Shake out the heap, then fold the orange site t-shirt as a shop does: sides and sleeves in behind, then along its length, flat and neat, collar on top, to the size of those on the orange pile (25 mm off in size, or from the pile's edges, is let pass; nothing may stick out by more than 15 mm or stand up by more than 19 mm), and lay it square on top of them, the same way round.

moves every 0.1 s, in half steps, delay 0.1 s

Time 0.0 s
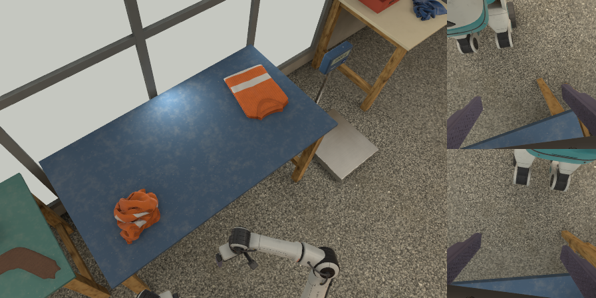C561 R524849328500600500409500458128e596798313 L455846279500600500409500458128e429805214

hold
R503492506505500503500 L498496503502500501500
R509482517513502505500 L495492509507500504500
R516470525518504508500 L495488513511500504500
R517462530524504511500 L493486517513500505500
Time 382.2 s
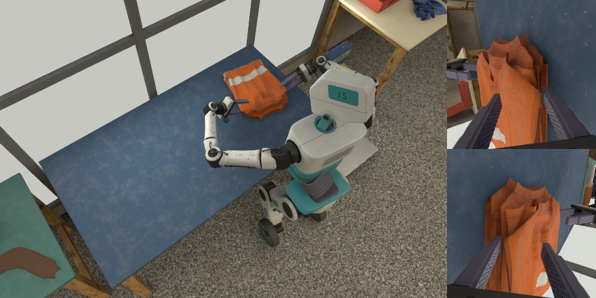C561 R600905587421550465453414482065e713870565 L544909556573550546459586470065e502870450

R500492500 L500490500
R500492500 L500488500500500500497
R500492500 L500488500
R500490500 L500488500
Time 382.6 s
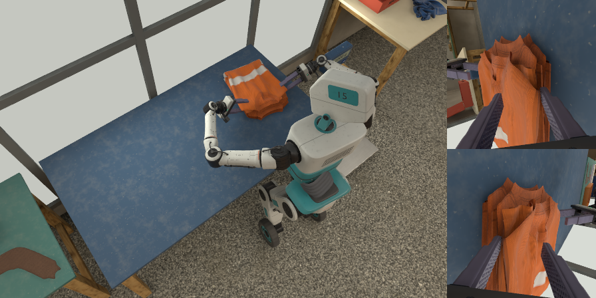C561 R600904587421550465453414482062e713869565 L544906556573550546459586470060e502869450

R500492500500500500496 L500490500
R500494500500500500494 L500492500501500498495
R500494500 L500494500
R498494499 L500494500
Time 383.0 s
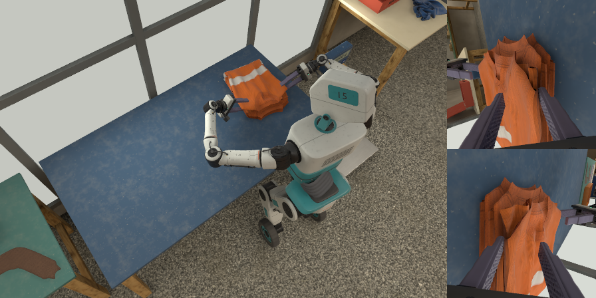C561 R600902587421550465453414482056e713869565 L544904556573550547460587471055e502868449

R498496499 L502494501
R498498499500500500495 L502494501499500502496
R498498499 L502496501
R498498499 L503496502
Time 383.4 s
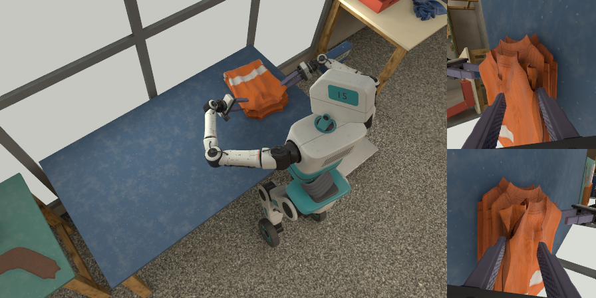C561 R600901587421550465453414482051e713868565 L544903556573550546459586470051e502868450

R498498499
R498498499 L502498501
hold
hold
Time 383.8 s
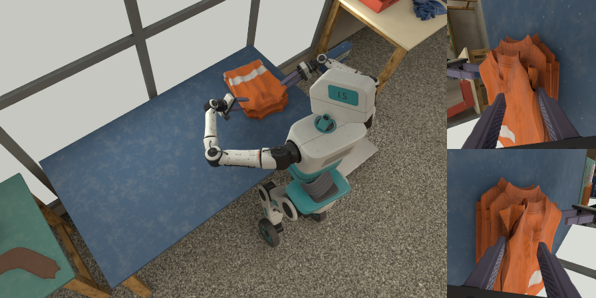C561 R600901587421550465453414482051e713868565 L545903556573550546459586470051e502868450

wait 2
R502504501499500502491 L501502498501500498491
R504506500497498501483 L499504497501500498483
R504508500 L497506496
R503508502500500500475 L495508497500500500482
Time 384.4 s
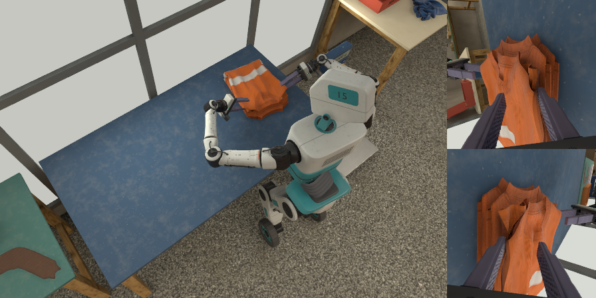C561 R600902587421549464453413483051e713869565 L545903556573550547460587471034e502868449

R503508502 L495508497
R505508503500500500493 L497508498498500499493
R505508503 L497508498
R503506502500500500493 L497508498500500500493
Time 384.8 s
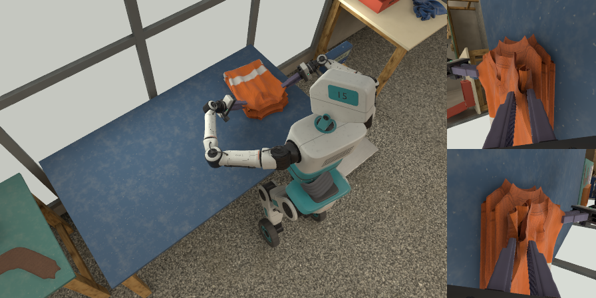C561 R601904587421549464453413483019e713870565 L544905555574549546460587470018e502869449

R504506500 L497508498
R504508500500500500494 L497506498500500500494
R503508502500500500494 L497506498500500500494
R502506501 L497506496
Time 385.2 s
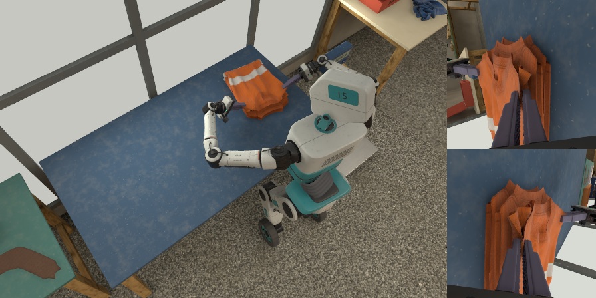C561 R602905587421549464453413483005e714870564 L543906555574549546460587470006e502869449

hold
R500500500 L500502500
R500500500500500500490 L500500500500500500490
L500500500
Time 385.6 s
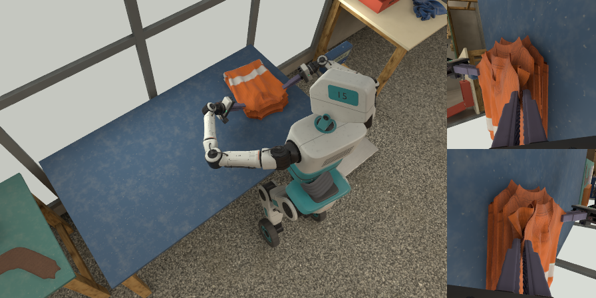C561 R602906587421549464453413483005e714870564 L543907554573549546460587470005e502869448

R500500500 Le498492499
hold
hold
hold
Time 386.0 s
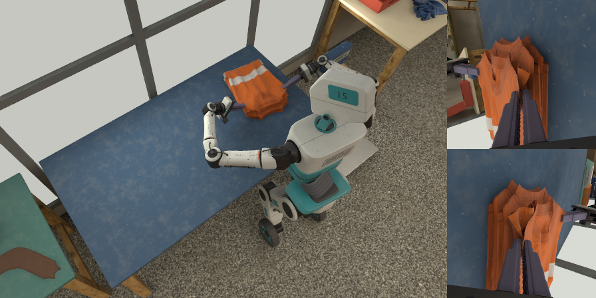C561 R602906587421549464453413483005e714870564 L543907554573549547460587470005e502868448

R500496500 L500496500
R500492500 L500490500
R499488502 L500486500
R499488502 L499484502
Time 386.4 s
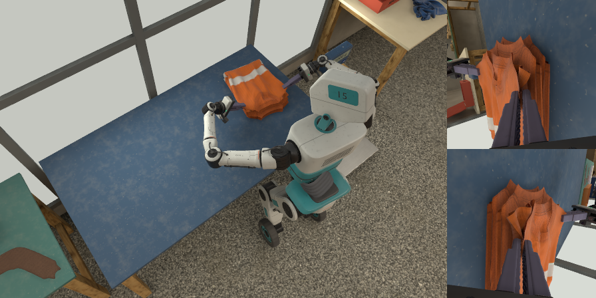C561 R602904588421549464453413483005e714870564 L543905554573549546460587470005e502868448

R499486502 L499482502
R500486500 L501482503
R500488500 L499484502
R499490502 L500486500
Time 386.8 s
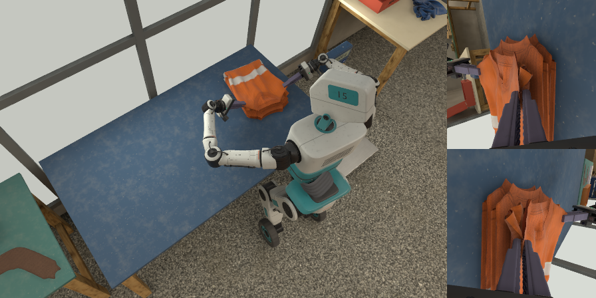C561 R602901588421549464453413483005e714869565 L543902555573549546460587470005e501867449

R499492502 L500492500
hold
R500500500
hold
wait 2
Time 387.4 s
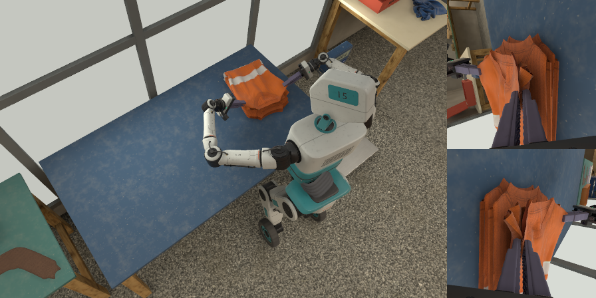C561 R602901588421549464453413483005e714868565 L543901555573549546460587470005e501866449

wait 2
R501502498 L503500502499502502500
R501502498503502499500 L507502504
R498504499 L509504505
R498506499 L509506505
R497510498 L510510506
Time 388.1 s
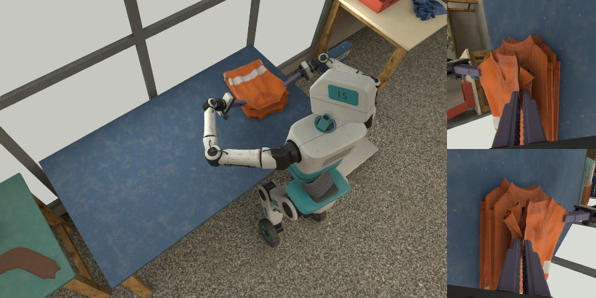C561 R602901588421550465453414482005e714868564 L544901556574550546459586470005e502867450

R498514499 L510514506
R498516499 L509516505
R498518499 L507518504
R498518499 L504518500
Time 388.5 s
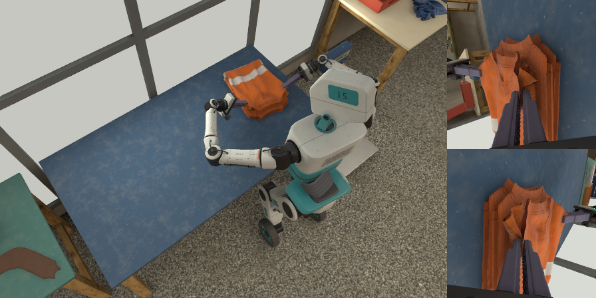C561 R601904587421550465453413482005e714870564 L546904557574550546459586470005e502868451

R500518500 L502518501
R500516500 L502516501
R500514500 L502514501
R501510498 L500510500
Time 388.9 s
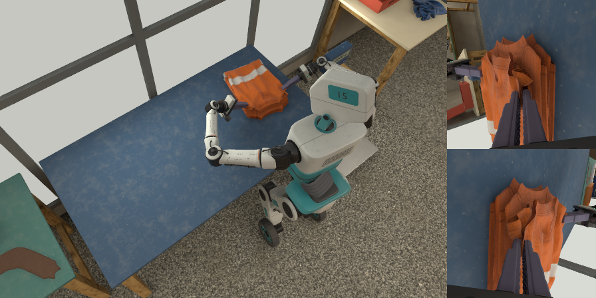C561 R601908587421550465453413482005e713871564 L547908557574550546460586470005e503870451

R501506498500500500510e498496503 L500506500502500501510
R498502499 L502500501
R496496500501500498520 L503494502500500500520
R494492499 L504490505
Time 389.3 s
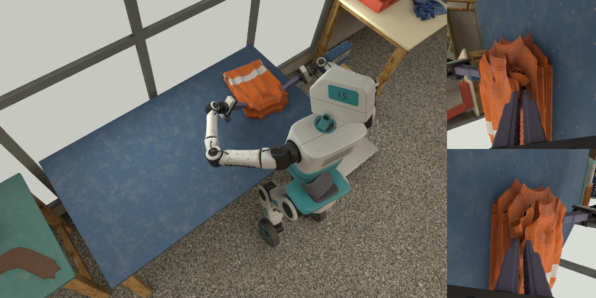C561 R601908587420549465454413483022e713871564 L547908557573550546459587471005e503870451

R497496498499500497511 L504490505499500502530
R495492497 L505490503
R497496498500500500505 L503494502498500499505
R494492499 L503492504
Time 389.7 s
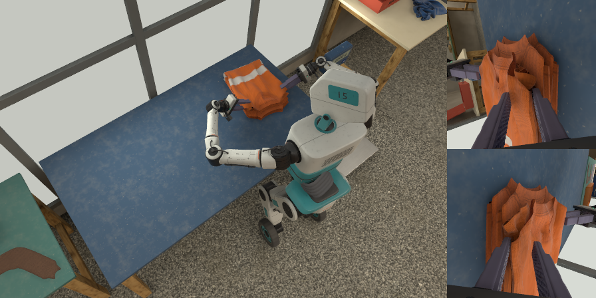C561 R600906587421550465453413483040e713870565 L548906558573550546459586471040e503869452

R496494500 L503494504
hold
R500498500 L500498500
R505498503 L497500498
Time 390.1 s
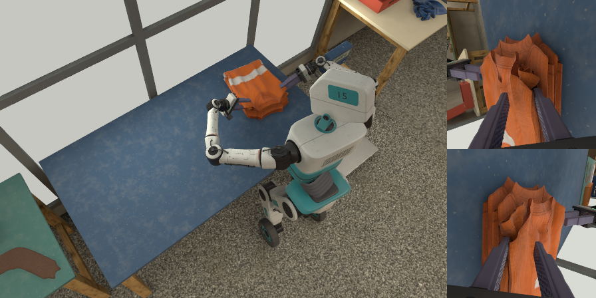C561 R599906587421550465453413483040e713870565 L549905558573550546459586470040e503869452

R509500505 L491500495
R512500507 L488500493
R514502508500498500503 L486502492
R517502507 L484502491
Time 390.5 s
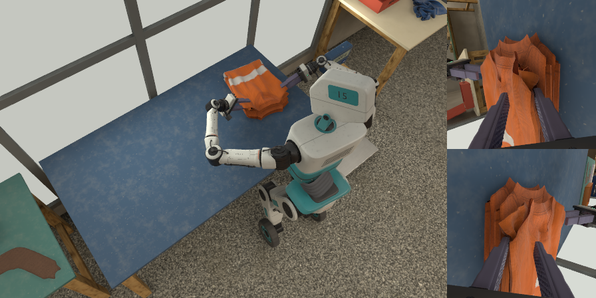C561 R601905588421550465453413483040e714870564 L547905557573550546459586470040e502869451

R518502508500500500514 L484502488500500500514
R521498507 L484498484
R521494503500500500525 L486494483500500500526
R523490499 L488490480
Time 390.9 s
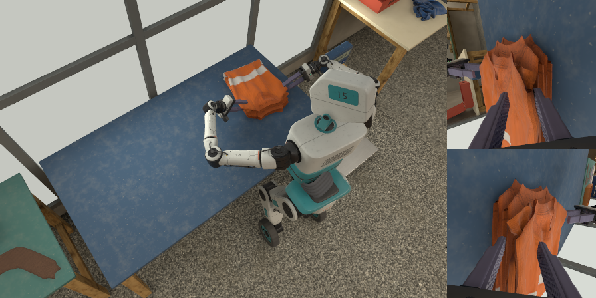C561 R606905589421550465453413482063e716869563 L543905554573550546459586470052e502868448

R525488496500500500511 L490488476500500500514
R526484490 L492484473
R528482486500500500503 L495482468500500500503
R530484483 L499484465e495480465
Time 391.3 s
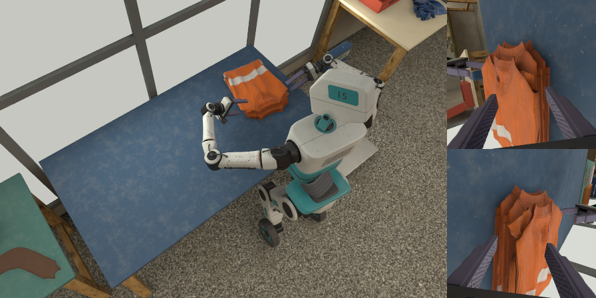C561 R611902588421550465453413482080e722867561 L541902549573550546459586470080e501866442

R531488478 L502488464
R527492476 L503492465
R524494477 L505496466
R521496479 L508498470
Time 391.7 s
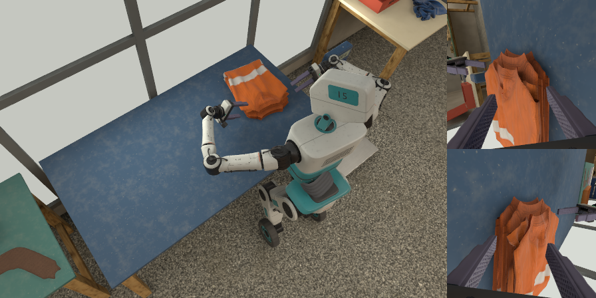C561 R618900583421550465453413482080e729865557 L541900541573550546459586470080e500863434

R517498482 L507498476
R509500489 L505498487
R502500497 L502500497
hold
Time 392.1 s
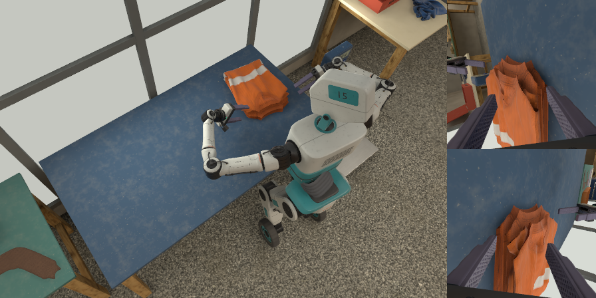C561 R620900580421550465453413482080e731864555 L543899537573550546459586471080e500862431

hold
R497496501501500498500 L501496503
R492492502 L501492507499500502497
R489490503500502496500 L501490510498498503500
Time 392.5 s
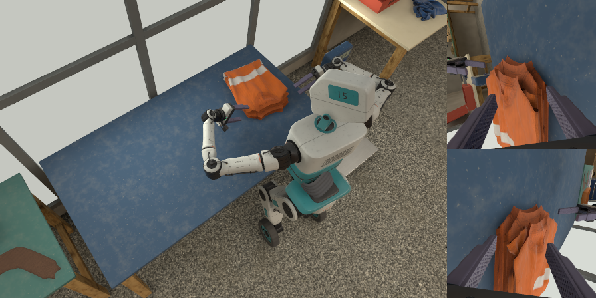C561 R620899580421551465453414482080e731864555 L543899537573550546459586470080e500862432

R489490503500502496497 L502490513496498503500
R489490503500502496500 L504490514496498503500
R486490504 L504490514498498503500
R486488504502502497500 L503488515498496503500
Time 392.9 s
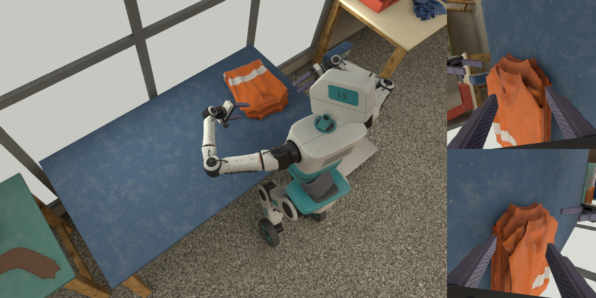C561 R617897581422553466450415483080e729863557 L543897540571553546458585468077e500861434

R485488506502504497500 L503488515
R483488506500504496500 L502490517498498503497
R481490505501502494496e487490511 L503490520497498505496
R481490505503502495500 L503490520495496504500
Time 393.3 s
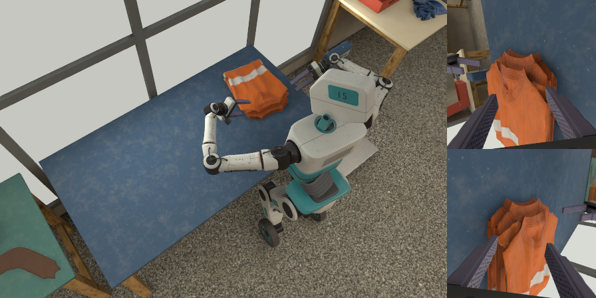C561 R614894582423556468447417483072e726862560 L544894544569556546456583465075e500861438

R481490505502504497500 L503490520496496503500
R480492507500504496500 L503492520498496503500
R479494509501502494500 L503492523497496505497
R477496508501502494500 L505496524495498504500
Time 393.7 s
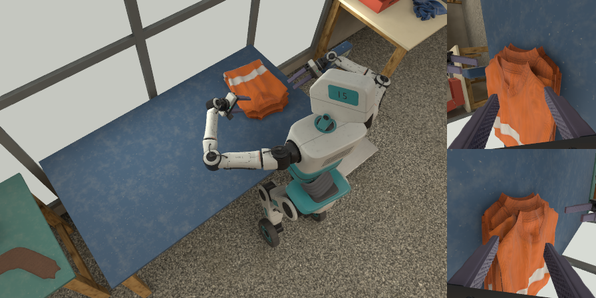C561 R610892583425559471443419483073e722861562 L545892548566559547455581462070e500860443

R477498508503504495496 L504498525496498503500
R475500509 L504500525
R472500509500500500494 L505500528499498502497
R469502510 L506502531
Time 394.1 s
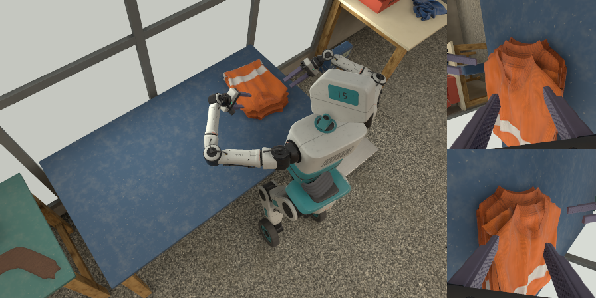C561 R604892585426562473440421483067e716861565 L545892554564561546454579460067e500860449

R466502511 L506502533
R464502512 L507502536
R463502513 L506502538502500501497
R463502513500502500500 L506502538
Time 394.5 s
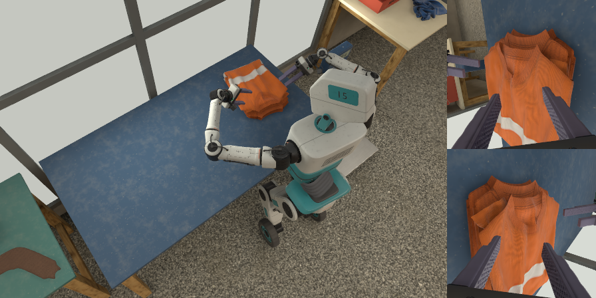C561 R597892588426562472441421483067e709862568 L547892561564562546453579459064e502860457

R463502513500502500496 L505502535
R465502513 L505502532
R469502510500500500495 L506504531500500500497
R474504510 L506504526
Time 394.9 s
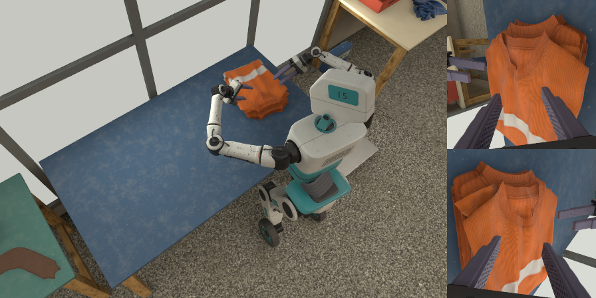C561 R589893591426562472440421484067e701862571 L548893569564562546453579460061e504861464

R479504509 L503504523
R484504507 L502504517
R488504505 L502504513e502494508
R492506502 L502504508
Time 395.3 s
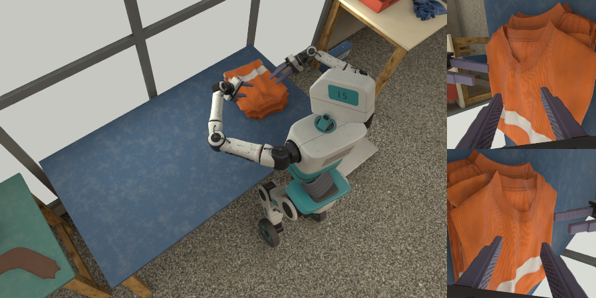C561 R584894592426562472440421484062e697863571 L549894573564562546453579460061e505861468

R495506502 L500504504
R497506501 L501508503
R497508501 L501510503
R497510501 L501510503
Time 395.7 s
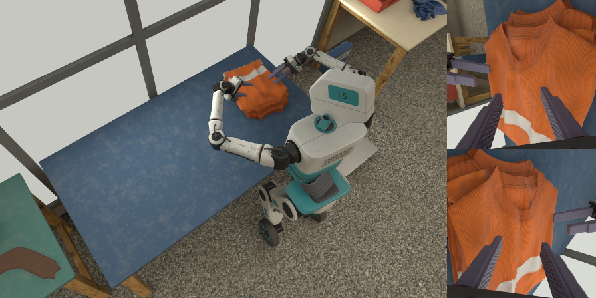C561 R583895593426562472440421484062e696863571 L550895575564562546453579460061e506861469

R497510501 L499508502
R500510500e502494501 L500508500
R500510500e503498499 L502510501
R500506500 L502510501
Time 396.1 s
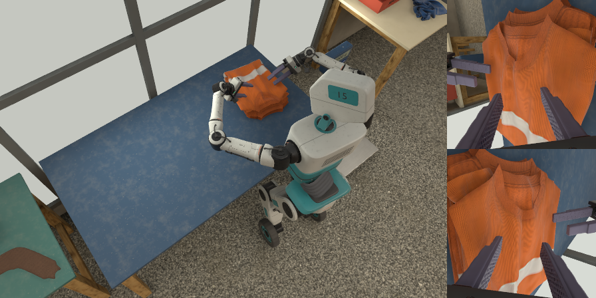C561 R583897593426562472440421484062e696863571 L550897575564562546453579460061e506862469

R498508499 L500508500
hold
hold
hold
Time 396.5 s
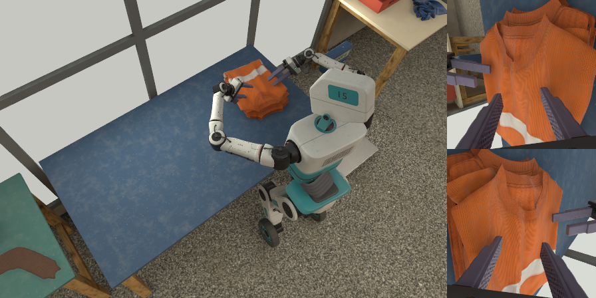C561 R583898593426562472440421484062e696864571 L550898575564562546453579460061e506862469

R502502501 L500502500
R502504501 L500504500
R500506500 L500506500
R500506500 L500506500
R500506500 L500506500
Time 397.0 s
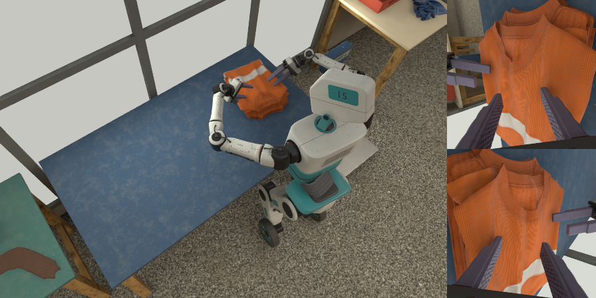C561 R583899593426562472440421484062e696864571 L550900575564562546453579460061e506863469

R500506500 L500506500
R500506500 L500506500
R500508500 L500506500
R500506500 L500506500
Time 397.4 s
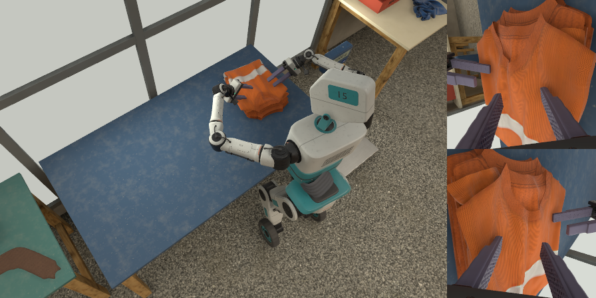C561 R583901593426562472440421484062e696865571 L550901575564562546453579460061e506863469

R500506500 L500508500
R500506500 L500508500
R500508500 L500506500
R500508500 L500506500
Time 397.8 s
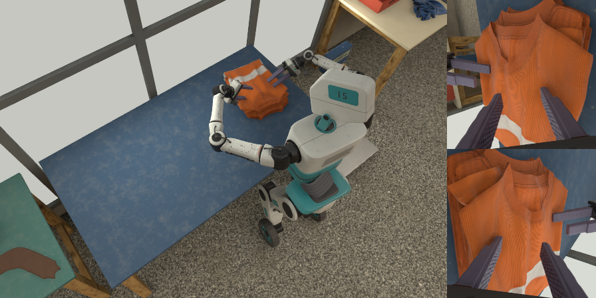C561 R583902593426562472440421484061e696866571 L550902575564562546453579460061e506864469

R500508500 L500508500
R498508499 L500508500
R498510499 L500510500
R500500500 L499500502
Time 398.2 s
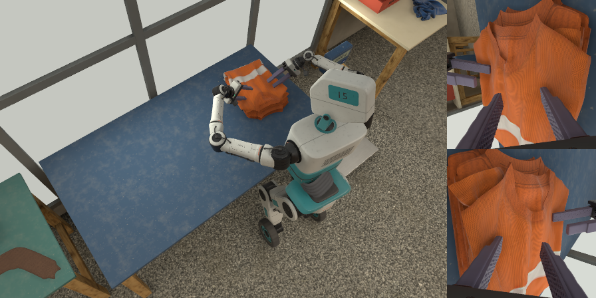C561 R583903593426561473441421484061e696866571 L550903575564561546453579460060e506865468

R500500500
hold
L500502500
hold
hold
